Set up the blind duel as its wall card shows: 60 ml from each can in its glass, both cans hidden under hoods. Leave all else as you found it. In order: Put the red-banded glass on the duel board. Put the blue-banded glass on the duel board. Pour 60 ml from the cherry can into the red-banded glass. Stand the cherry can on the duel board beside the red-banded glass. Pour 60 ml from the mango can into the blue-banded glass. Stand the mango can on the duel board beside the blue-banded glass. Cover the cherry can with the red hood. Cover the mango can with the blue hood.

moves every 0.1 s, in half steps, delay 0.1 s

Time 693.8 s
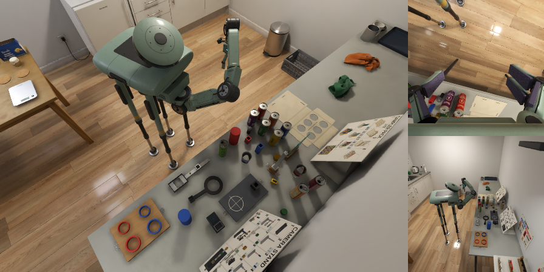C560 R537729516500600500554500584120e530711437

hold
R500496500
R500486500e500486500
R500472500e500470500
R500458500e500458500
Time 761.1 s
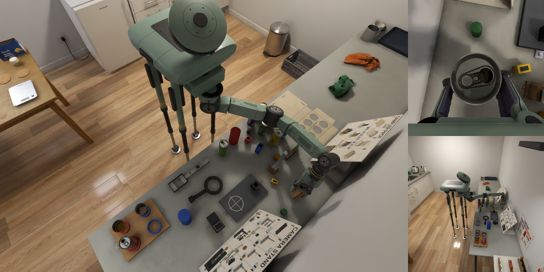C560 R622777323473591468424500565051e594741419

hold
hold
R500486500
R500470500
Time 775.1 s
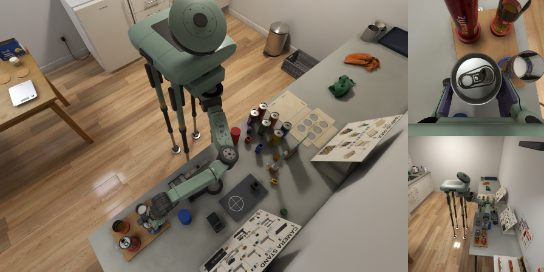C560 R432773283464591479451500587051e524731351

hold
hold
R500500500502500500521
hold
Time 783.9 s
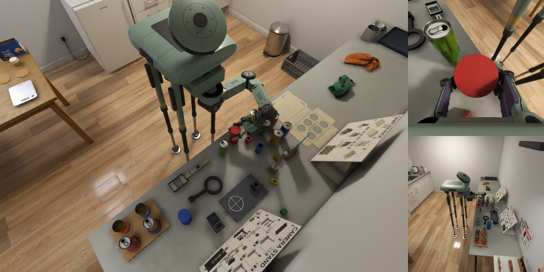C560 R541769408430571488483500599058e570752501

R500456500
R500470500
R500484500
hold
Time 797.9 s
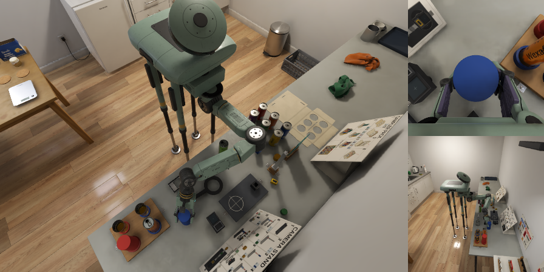C560 R472773290489582443402500518058e558714368

hold
R500486500
R500468500
R500452500
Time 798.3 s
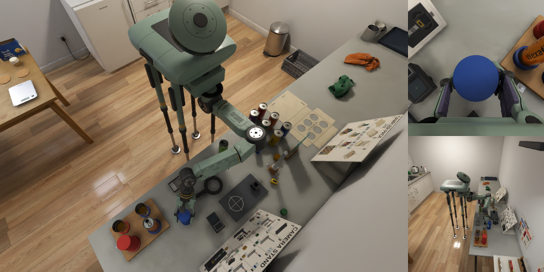C560 R472772290489582443402500518058e558713368

R500448500
R500454500
R500470500
R498486500
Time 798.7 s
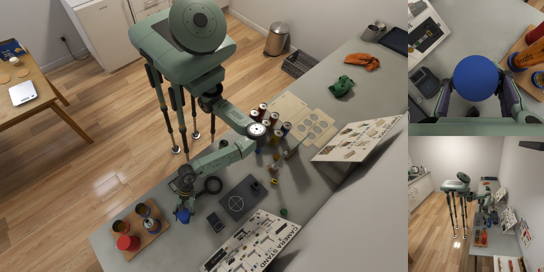C560 R472762290489582443402500518058e557709369

hold
R500500500
hold
R500498500
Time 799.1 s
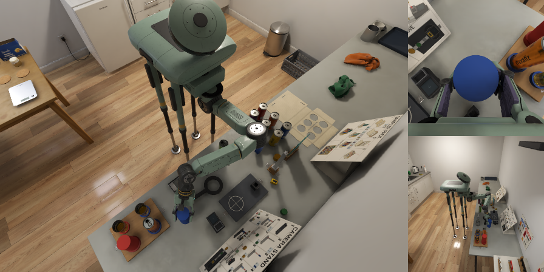C560 R472761290489582443402500518058e557708369

R494486502500502498500
R486472506500504498500
R478452512500508500500
R472436514500512500500
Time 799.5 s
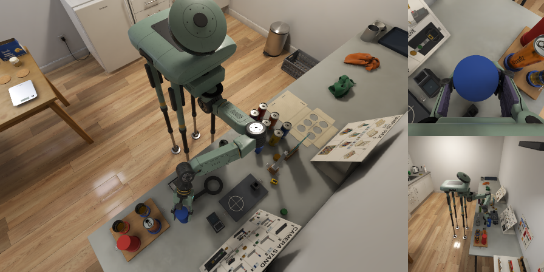C560 R470757291489582444402501520058e556706369

R466424514502514500500
R462418516502514500500e482482496
R464424516500512500500e484500490
R472436514500510500500e484500490
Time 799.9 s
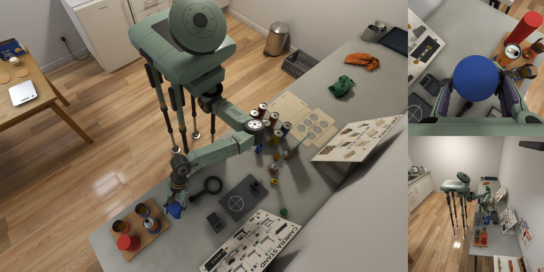C560 R463741294483582446405500530058e553701369

R480456508500508500500
R486472506500506500500
R494488502
hold
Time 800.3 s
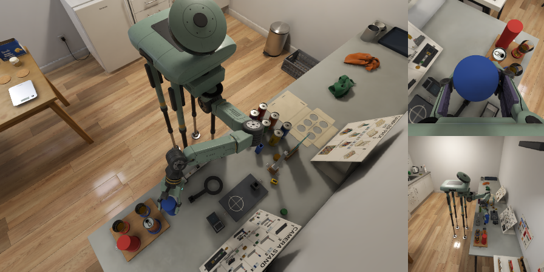C560 R459733296480582447406500535058e551700368

hold
R500500500
hold
hold
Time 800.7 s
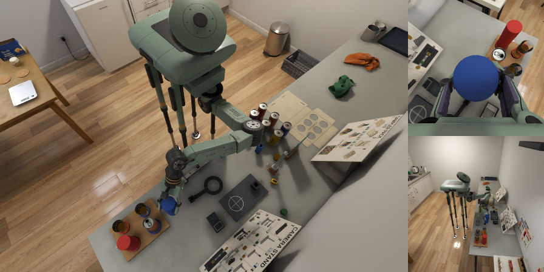C560 R459733296480582447406500535058e550700368

R496488498
R486474494
R462468482e460494482
R438472467e434514461
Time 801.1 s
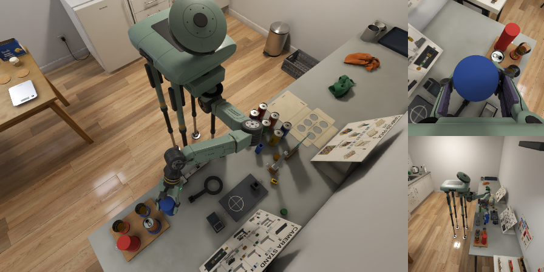C560 R457729295480582447406500535058e549699367

R418486455e412516455
R410498453e406508463
R416506459498500500500
R426512467
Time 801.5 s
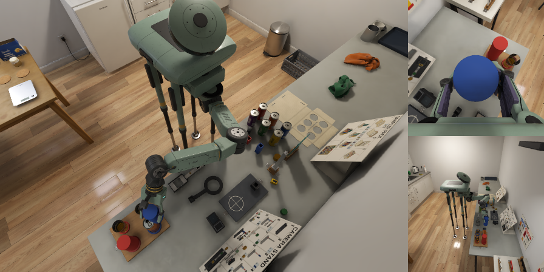C560 R440727286480583447406500535058e532701359

R452524480
R474532490
R492530496
R498526498
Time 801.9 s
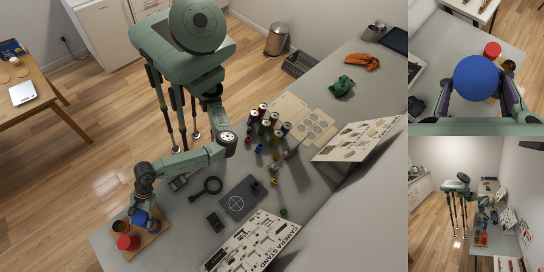C560 R431732282480582447406500535058e521703355

R500524498
R500522500
R502520500
R502518500
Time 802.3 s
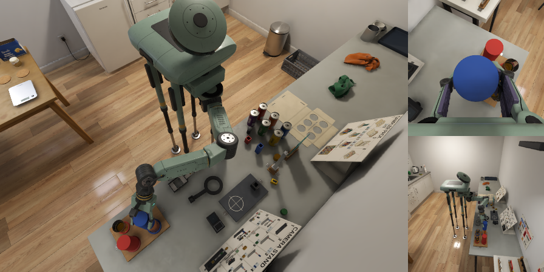C560 R431737282480582446406500535058e522705355

R500512500
hold
hold
hold
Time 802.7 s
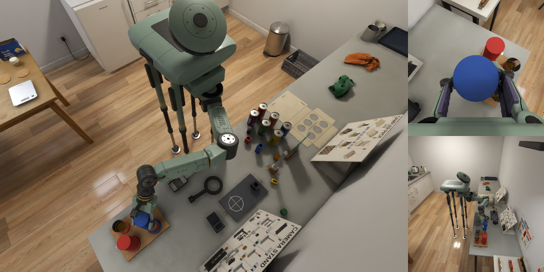C560 R431739282480582446406500535058e522706355

hold
hold
R500512500
R500528500
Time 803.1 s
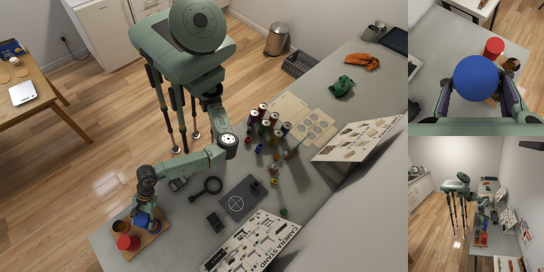C560 R431739282480582446406500535058e523706355

R500548500
R500558500
R502564500
R500566500
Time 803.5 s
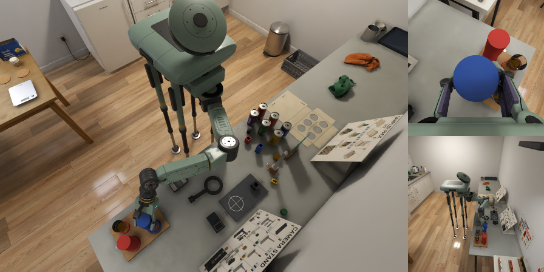C560 R431751282480582446406500535058e524712354

R500560500
R500554500
R502540500
R502528500
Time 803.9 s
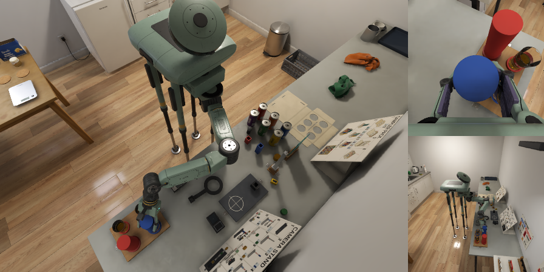C560 R431762281480582446406500535058e525717353

R500520500
R498518502
hold
R500504500
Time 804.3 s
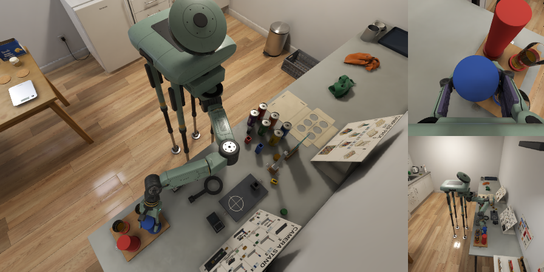C560 R431765282480582446406500535059e525718353

hold
hold
R500500500500500500520
hold
